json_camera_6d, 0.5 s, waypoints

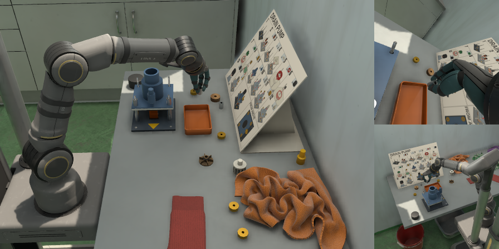R 39 -115 1254, 1 78 63, 52 -54 66, 7, tips 13 29 104, 18 50 105, 3 49 105. Base. Camera 809, -1 -77 -63
{"arm": {"position": [0.039, -0.115, 1.254], "rotation": [-0.854, -0.321, 0.410, 0.520, -0.544, 0.658], "gripper": 0.007, "thumb": [0.013, 0.029, 0.104], "index": [0.018, 0.050, 0.105], "middle": [0.003, 0.049, 0.105]}, "base": [0.000, 0.000, 0.000]}

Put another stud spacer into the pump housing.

{"arm": {"position": [-0.056, -0.196, 1.291], "rotation": [-0.665, -0.467, 0.583, 0.747, -0.428, 0.509], "gripper": 0.000, "thumb": [0.014, 0.039, 0.101], "index": [0.018, 0.042, 0.103], "middle": [0.004, 0.045, 0.103]}, "base": [0.000, 0.000, 0.000]}
